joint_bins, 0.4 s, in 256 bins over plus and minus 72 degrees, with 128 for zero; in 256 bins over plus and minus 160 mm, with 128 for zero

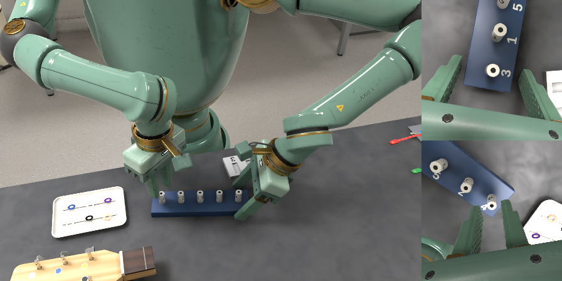R joints 89 -18 -88 67 -140 111 155, 430 169 66, 0 0 -100, 96 -28 0, 24. L joints 44 92 -64 127 104 -46 -29, 366 312 20, 19 -47 -87, -92 -38 1, 70. Torso joints 244. Camera 864 448 663, -68 -27 -69, -37 93 0

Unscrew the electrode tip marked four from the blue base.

124 128 127 126 127 124 128 55 128 128 128 127 129 128 128 46 128
